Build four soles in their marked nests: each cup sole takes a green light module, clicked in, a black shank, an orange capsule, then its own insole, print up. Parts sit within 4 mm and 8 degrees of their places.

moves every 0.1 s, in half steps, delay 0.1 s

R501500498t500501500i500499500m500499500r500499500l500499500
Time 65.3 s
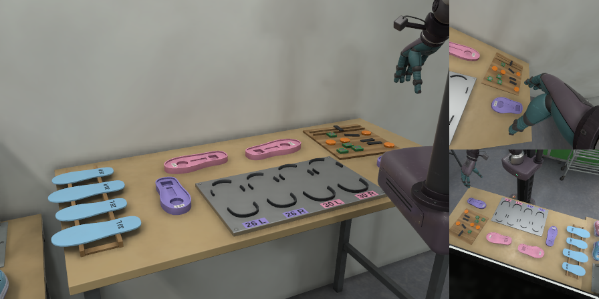C524 R623574529500600500494500600096t515488623i521606624m504606625r487607622l472604602e627472429

R505512503500498500500t500508501i500492501m500495500r500494500l500496502
R513534509500494500500t500516504i500491503m500493501r500492500l500495503
R521568520500490500500t500507501i500494501m500495500r500496500l500498501
R529600530500484500500i500497500m500496500r500496500l500496502
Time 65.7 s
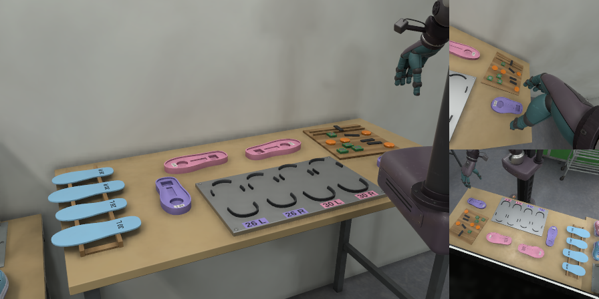C524 R624577530500600500493500600086t515499626i521599626m504601626r488600622l472600604e630473430

R533624536500480500500i500502499m500496500
R534636539500480500500m500497500
R534640539500480500500i500506498l500502499
R534638537500480500500i500505498
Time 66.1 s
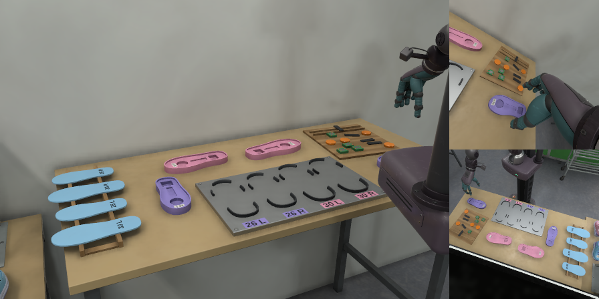C524 R629596536500600500483500599082t515498625i521595627m504596626r488597622l472595607e646478448

R535638535501478498500i500506498
R535634533503478499500t500518501i500499500m500495500
R529620527503482499500t500499500i500504498m500500499
R520596518502486501500t500495499m500501500
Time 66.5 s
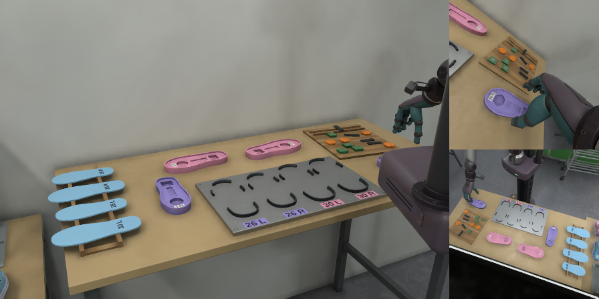C524 R634618542500600500471500596072t515507626i521593628m504594625r488597622l473595607e659492468

R510566510
R504542502
R500522500
hold
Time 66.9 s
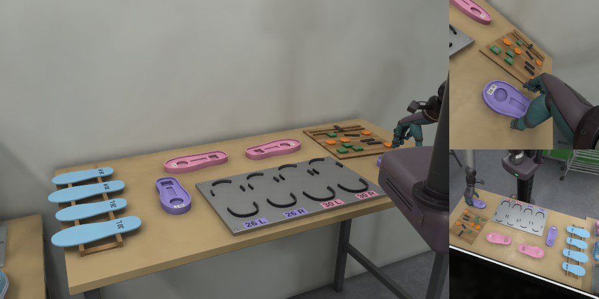C524 R636630544499600500466500594083t515498624i520595627m504596625r488597622l473595607e667502476

Rt500512501i500503499m500497500
Rt501529500i500495501m500492500
Rt500497500i501505498m500501500
Rt500487499
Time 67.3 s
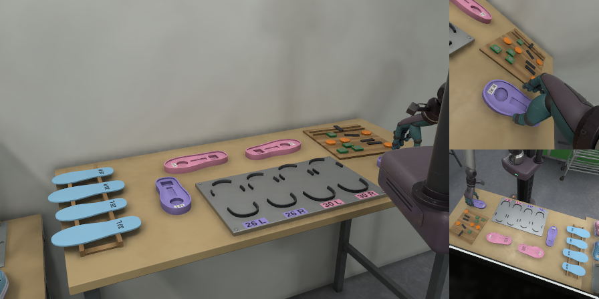C524 R636630544500600500467500594061t515515625i520591628m504591626r488597622l473595607e667503477

hold
hold
R500498496
Rt500503500i500506498m500499499
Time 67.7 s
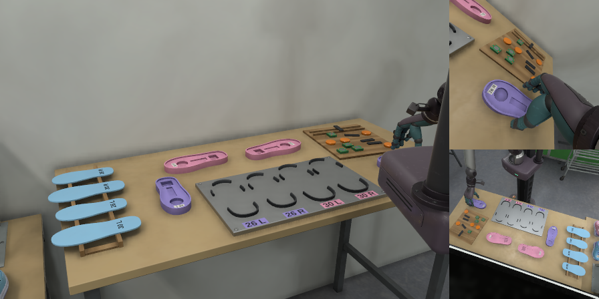C524 R636630544500600500467500594083t515498624i521595627m504596626r488597622l473596607e666503477

Rt501518501i499500500m500495500
Rt501531499i499492501m500492500
Rt500494499i500504498m500502500
hold
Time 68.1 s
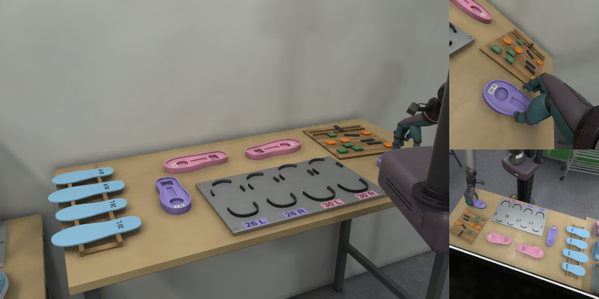C524 R636630544500600500467500594055t516519625i520589628m504590625r488597622l473596607e667503477

hold
Ri501503497
Ri501502498
hold
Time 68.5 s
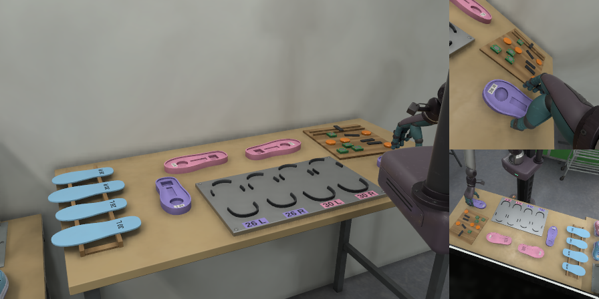C524 R636630544500600500467500594082t515498624i521595627m504596625r488597622l473596607e667503477

hold
hold
R500506500
R500514500
R500522500
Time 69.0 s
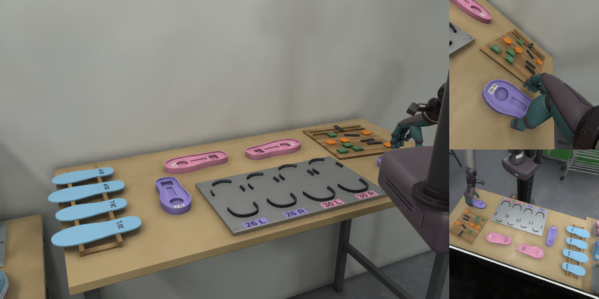C524 R636631544500600500467500594083t515498624i521596625m504596625r488597622l473596607e667503477

R498526499
R501522498
R499516497
hold
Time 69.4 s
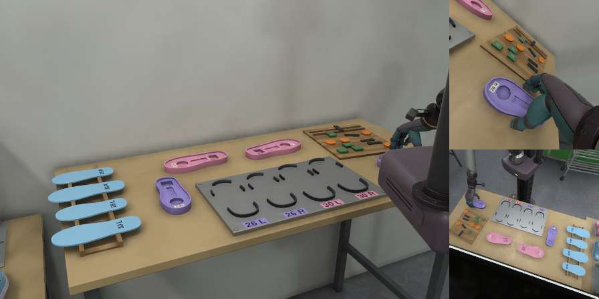C524 R636635544499600500467500594083t515498624i521596625m504596625r488597622l473596607e666506480

hold
hold
Rt500507500i500495500m500495500r500495500l500495502
hold
Rt500507500i500495500m500495500r500495500l500495502
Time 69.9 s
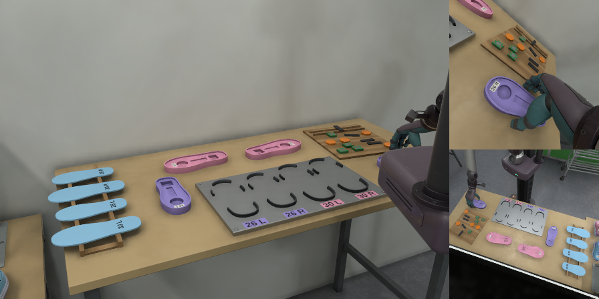C524 R636635544499600500467500594080t515500624i521595625m504595625r488596622l473594607e666506481

Rt500506500i500495500m500495500r500495500l500495501
Rt500506500i500495500m500495500r500495500
Rt500506500i500495500m500495500r500495500l500497500
Rt500500501i499500500m500495500r500495500l500497500
